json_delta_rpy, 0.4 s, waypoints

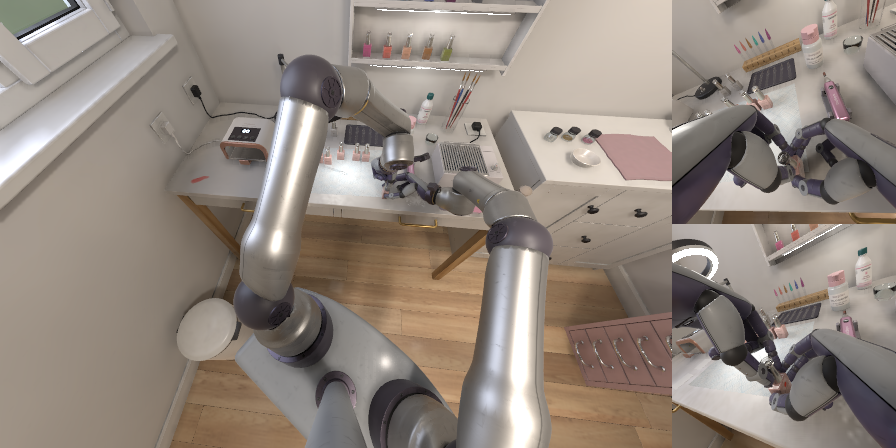R 562 215 32, -48 69 -54, 82 57 0, 27, tips 17 30 137, 24 74 138, 6 73 138, -11 29 72. L 559 224 65, 4 -21 -98, -61 -78 14, 0, tips 14 -36 137, 24 -64 138, 5 -33 83, -11 -28 70. Camera 24 41 678, 41 31 -86, 61 -79 0

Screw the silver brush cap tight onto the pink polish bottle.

{"right": {"position": {"x": -0.3, "y": -0.2, "z": 0.1}, "grip": 0.11, "thumb": {"thumb_x": -0.3, "thumb_y": 11.8, "thumb_z": -2.9}, "index": {"index_x": 0.0, "index_y": -6.0, "index_z": -1.0}, "middle": {"middle_x": 0.0, "middle_y": -6.0, "middle_z": -2.0}, "ring": {"ring_x": 0.1, "ring_y": -0.5, "ring_z": -1.1}}, "left": {"position": {"x": -1.7, "y": -1.8, "z": -0.4}, "rotation": {"roll": -0.3, "pitch": 0.2, "yaw": 34.6}, "grip": 0.03, "thumb": {"thumb_x": 0.6, "thumb_y": 6.3, "thumb_z": 0.0}, "index": {"index_x": 1.1, "index_y": -7.1, "index_z": 0.1}, "middle": {"middle_x": 0.0, "middle_y": -1.0, "middle_z": 3.6}, "ring": {"ring_x": 0.0, "ring_y": 0.0, "ring_z": 3.0}}}
